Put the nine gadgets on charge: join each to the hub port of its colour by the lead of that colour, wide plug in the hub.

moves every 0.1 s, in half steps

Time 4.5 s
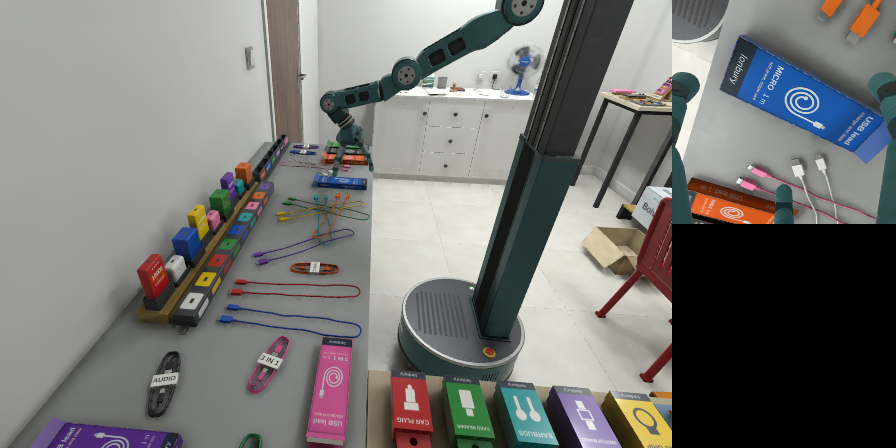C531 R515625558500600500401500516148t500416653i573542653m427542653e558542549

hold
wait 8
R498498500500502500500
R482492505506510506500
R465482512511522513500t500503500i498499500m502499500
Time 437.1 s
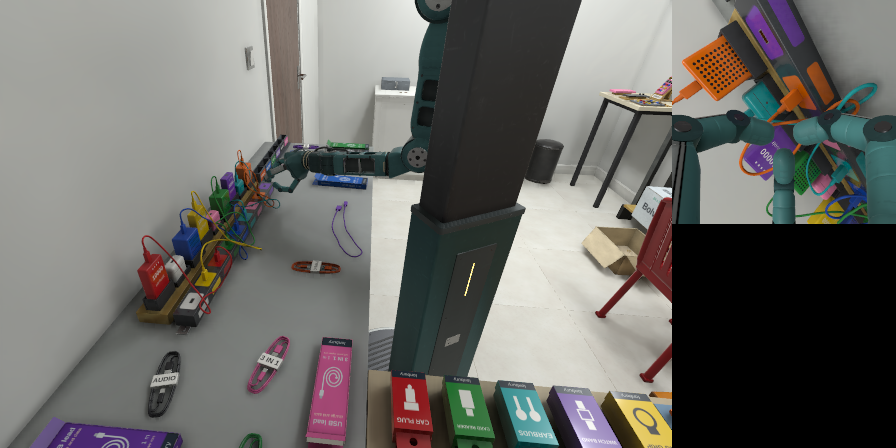C531 R448620515418556510515539409019t500482636i515509636m485509636e556577468

hold
hold
hold
hold
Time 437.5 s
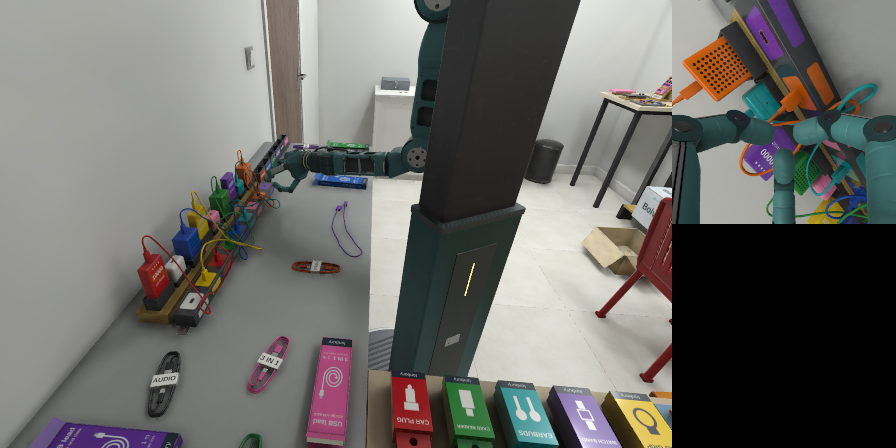C531 R448620515418556510515539409019t500482636i515509636m485509636e556577468

R514478499508510500500
R532454500516522497500
R558438497522538493500
R580438495521550487500
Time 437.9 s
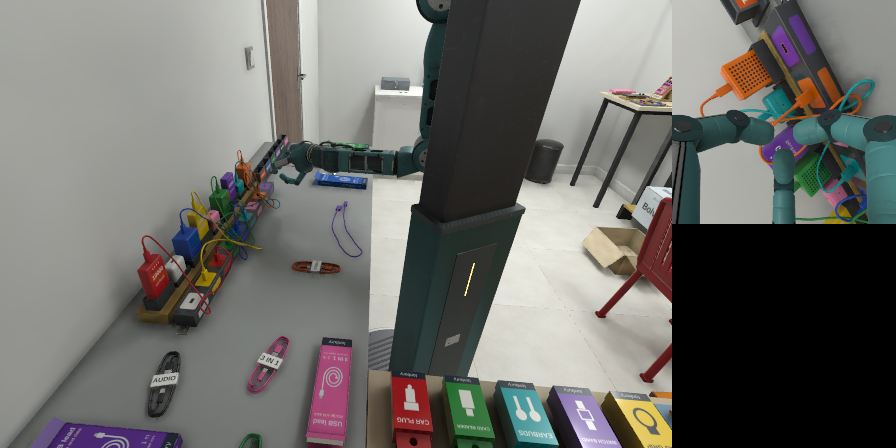C531 R456611516424556532500549413019t500482636i515509636m485509636e562577467

R598452492515558479500
R605474488506560474500
R607498482498560468500
R605516478492558466500
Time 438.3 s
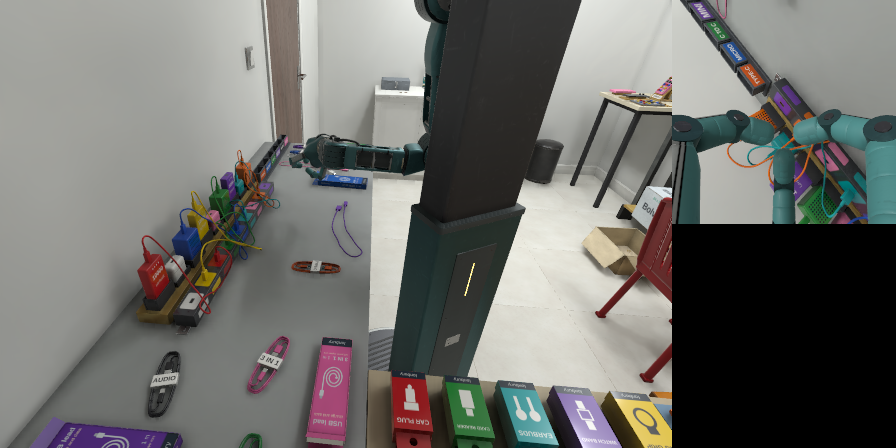C531 R479607514455567559475554420019t500482636i515509636m485509636e567576469

R597536474488554463500
R590558471486548461500
R576580472484536459500
R563592474484526461500
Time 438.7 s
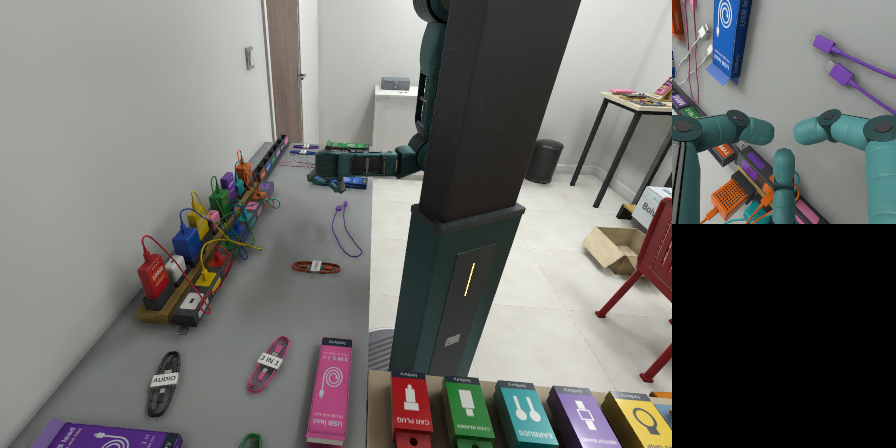C531 R497621508493580560467555423019t500482636i515509636m485509636e561577469

R539586484488514473500
R520568491493506486500
R508540496496502494500
hold
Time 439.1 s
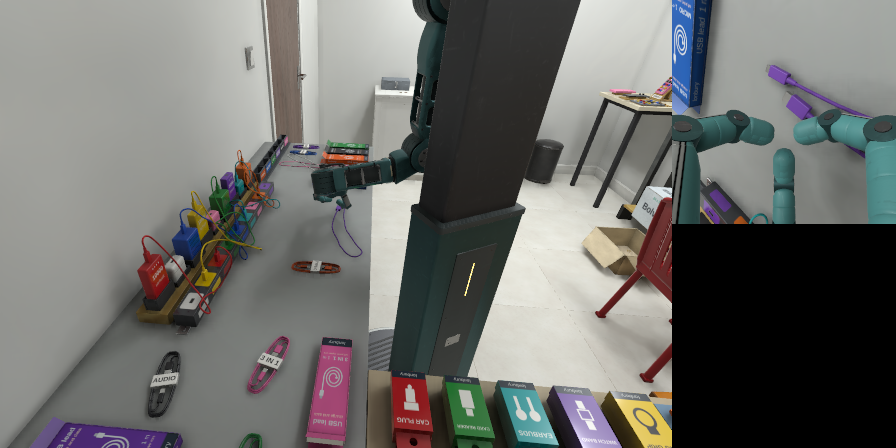C531 R502632506504582557468555422019t500482636i515509636m485509636e557577469

R500502500
hold
R498502502502500502500
R492508504515502517500
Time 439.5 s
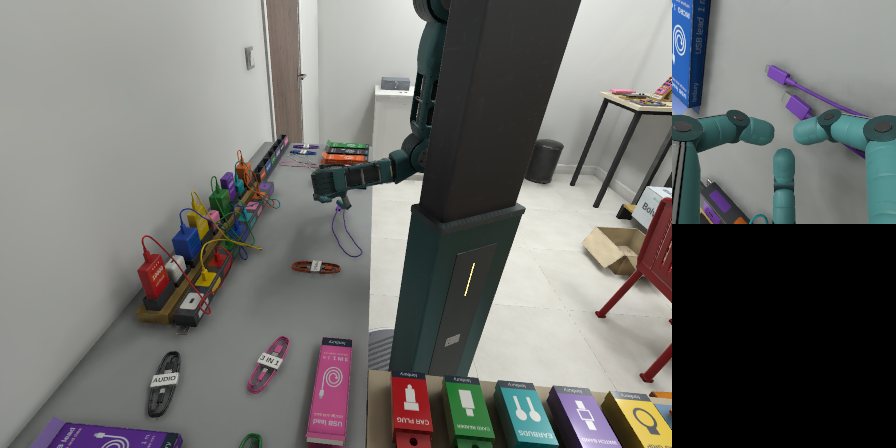C531 R501633506503582558467555423019t500482636i515509636m485509636e557577469

R486516505526504531500
R488522505521502525500
R494524502
R502518500
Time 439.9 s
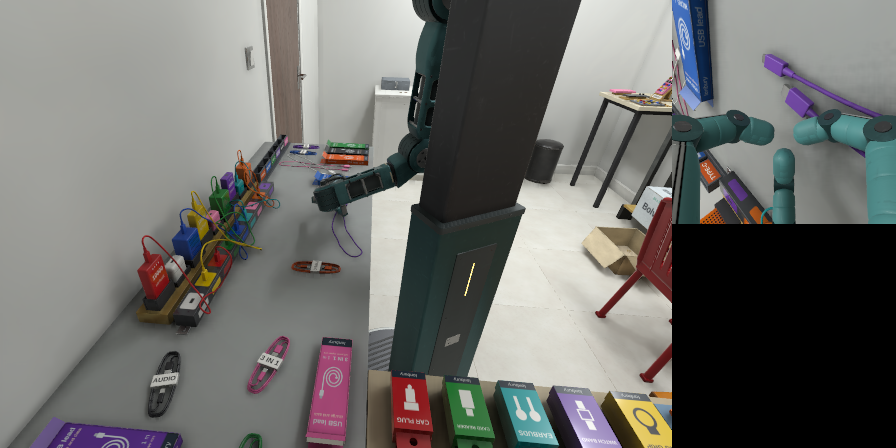C531 R499637507493574567459559431019t500482636i515509636m485509636e555577468

R508512498
R514506495498500498500
R520502495496500496500
R522502495494500492500
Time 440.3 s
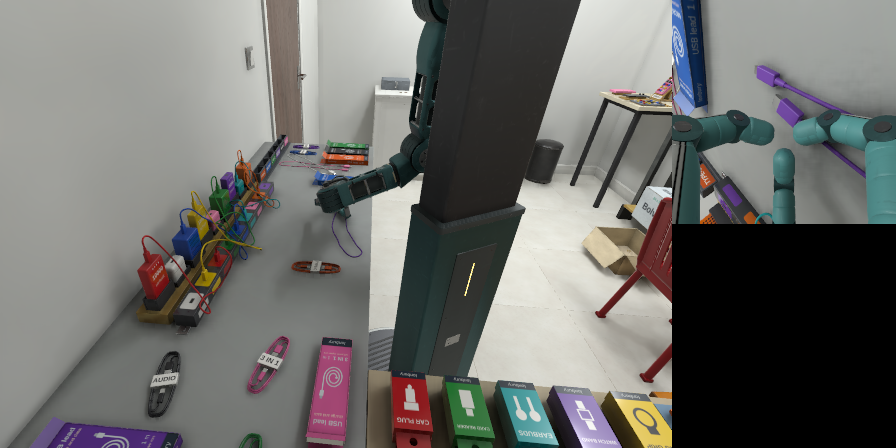C531 R502638506494575566460558429019t500482636i515509636m485509636e557577469

R520504495489498489500
R510510497483498479500
R500514502476496471500
R492514504474498471500
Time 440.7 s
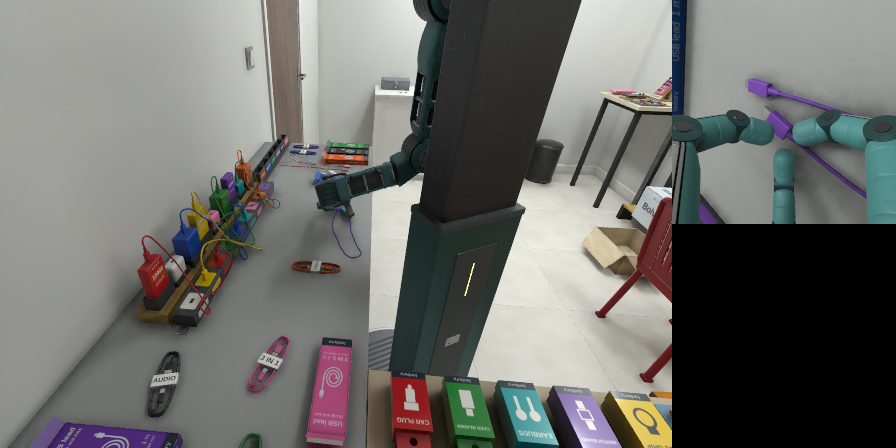C531 R504640506505583555470554421019t500482636i515509636m485509636e557577469

R494512502479498475500
R496508500485500485500
R498506500494500492500i502501501
R500504500498500498500
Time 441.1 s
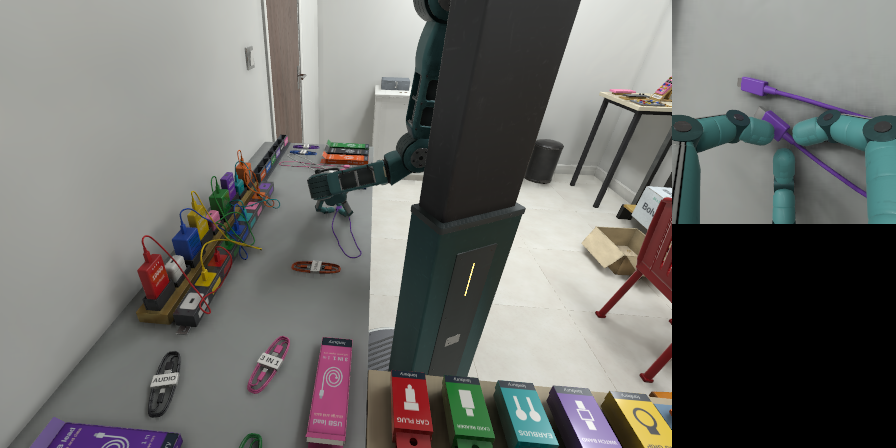C531 R504642506514587547475549416019t500482636i515509636m485509636e553577468

R500506500t500503501i499499501m502499501
Rt500505501i496498501m503498501
R502508500t500505500
Rt500505500i496498500m504498500
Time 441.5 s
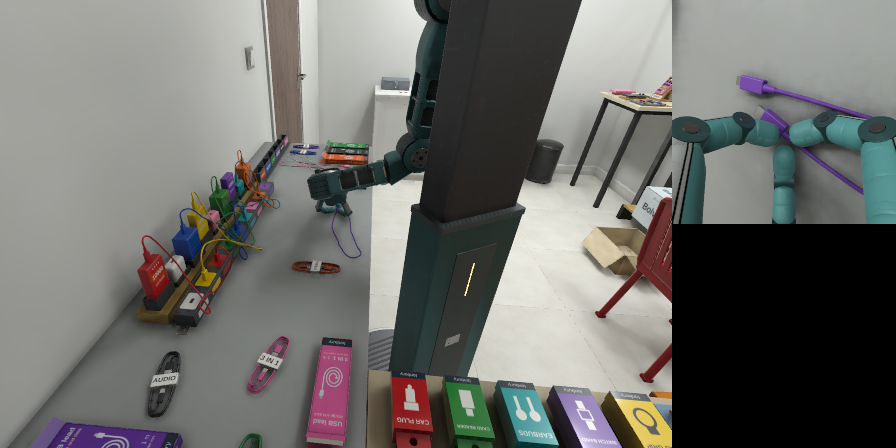C531 R503642505514587547475549416011t500487637i512507637m488507636e553577468

Rt500505500i496497500m504498500
Ri496498500m504498500
Rt500505500i500500501m504498500
Ri501500499m504498500
Rt500504500m500500499
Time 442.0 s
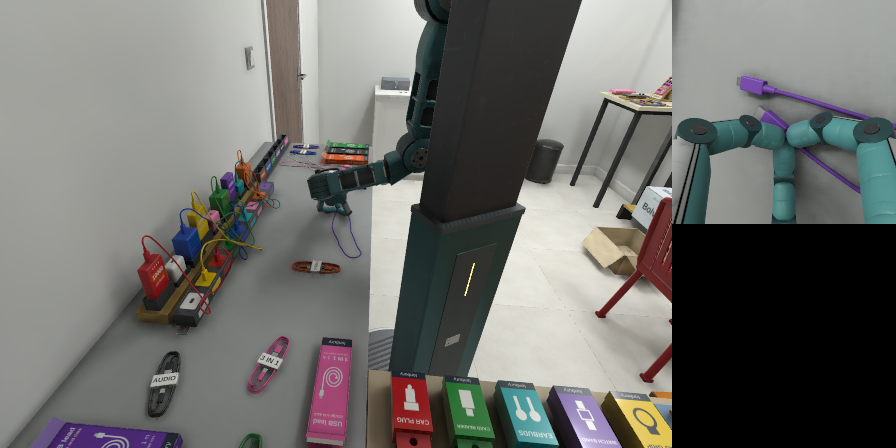C531 R504642505514587547475549416005t500491636i511506637m491505637e553577468

Rt500504500m500500499
Rt500502499i496498498m504498497
Rt500504497i493496496m508496495
Rt500506496i490494494m510494493
Ri490494493
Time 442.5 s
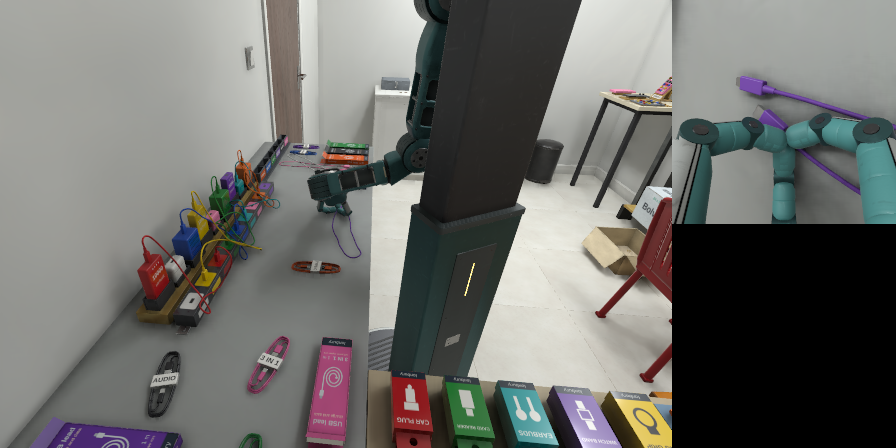C531 R504642505514587547475549416001t500494634i509505636m492505636e553577468

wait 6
R502504502
R502500502
R502494502
R502486502
